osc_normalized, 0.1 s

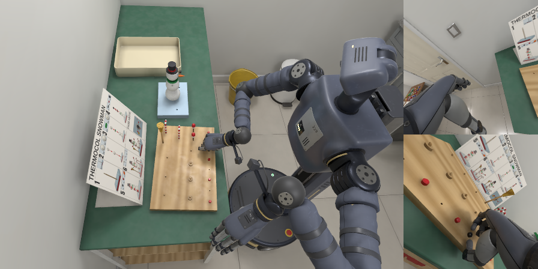R 439 -122 19, 9 -29 -95, 100 -1 10, 13, tips 16 27 106, 18 66 108, 7 44 74, -10 40 66, -22 39 60. L 462 316 350, 0 0 -100, -92 -38 0, 96, tips 15 12 123, 21 -106 124, 4 -106 125, -13 -107 122, -28 -104 102. Base. Camera 619 469 1090, -12 -53 -84, -99 11 7

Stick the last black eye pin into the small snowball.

[0.000, 0.000, 0.000, 0.000, 0.000, 0.000, 0.84, 0.000, 0.000, 0.000, 0.004, -0.019, -0.002, 0.000, 0.000, 0.000, 0.000, 0.000, 0.000, 0.000, 0.000, 0.000, 0.000, 0.000, 0.000, 0.000, 0.000, 0.000, -1.00, 0.000, 0.000, 0.000, 0.000, 0.000, 0.000, 0.000, 0.000, 0.000, 0.000, 0.000, 0.000, 0.000, 0.000, 0.000, 0.000, 0.000, 0.000]
